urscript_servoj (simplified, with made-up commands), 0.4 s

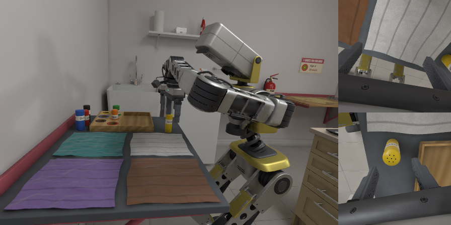R joints 96 63 -68 132 111 -108 -22, 299 -227 136, 0 0 -100, 100 8 0, 60. L joints 102 12 -76 102 -75 103 -87, 341 -17 149, 0 0 -100, 0 -100 0, 110. Torso joints 271. Base. Camera 581 743 363, -27 -93 -25, -96 27 6
right: servoj([1.6741, 1.1032, -1.1843, 2.2962, 1.9358, -1.8926, -0.3883])
right: rq_move(115)
left: servoj([1.7720, 0.2026, -1.3325, 1.7798, -1.3149, 1.7971, -1.5118])
left: rq_move(0)
set_torso([0.271])
set_base([0.000, 0.000, 0.0000])

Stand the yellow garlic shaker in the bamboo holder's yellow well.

right: servoj([1.6770, 1.0860, -1.1795, 2.3143, 1.9483, -1.8906, -0.3845])
set_base([0.000, 0.000, 0.0004])
